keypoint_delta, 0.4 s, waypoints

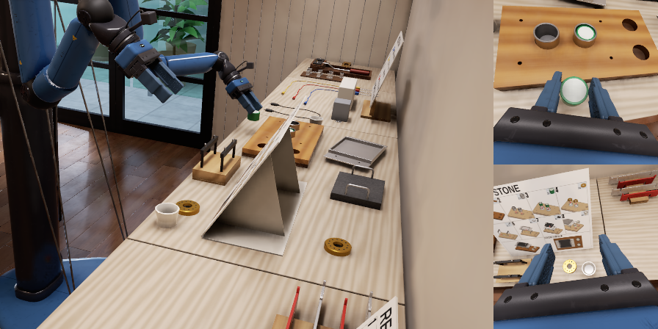R -139 281 1052, 75 64 -15, -19 0 -98, 70. L 79 509 1766, 66 64 -39, -51 1 -86, 44. Base. Camera 603, 4 38 92, 100 -10 0

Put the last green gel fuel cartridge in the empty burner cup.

R501500500 L613472462546499562499500558 B500500500
